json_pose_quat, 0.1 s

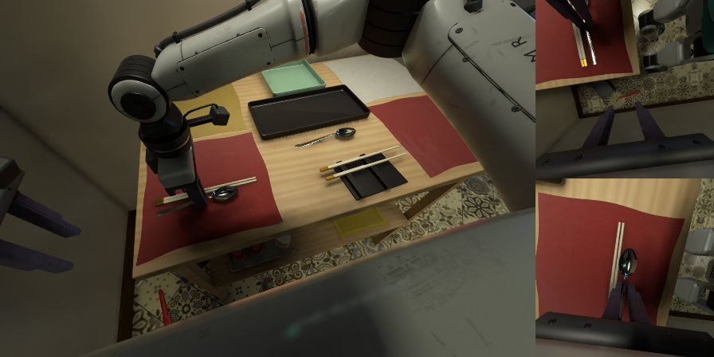R 408 54 22, -1 0 -100, -100 0 1, 15. L 340 271 78, 0 0 -100, -100 0 0, 49. Base. Head -17 54. Camera 140 -22 423, 56 -17 -81, -30 -96 0
{"right": {"position": [0.408, 0.054, 0.022], "rotation": [0.002, 0.706, -0.708, -0.004], "gripper": 0.015}, "left": {"position": [0.340, 0.271, 0.078], "rotation": [0.002, -0.707, 0.707, 0.000], "gripper": 0.049}, "base": [0.000, 0.000, 0.000], "head": [-0.300, 0.949]}

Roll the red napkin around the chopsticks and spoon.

{"right": {"position": [0.408, 0.053, 0.036]}}
